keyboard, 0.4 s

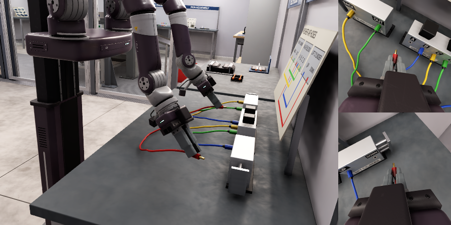R 86 356 698, 55 73 -41, -59 0 -80, 13. L 221 353 1124, 65 76 2, 2 1 -100, 13. Base. Camera 449, 2 34 94, 100 -6 0

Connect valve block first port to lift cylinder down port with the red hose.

R> d45 f18 w16 q15 x13 L> d31 f19 s25 e14 x13
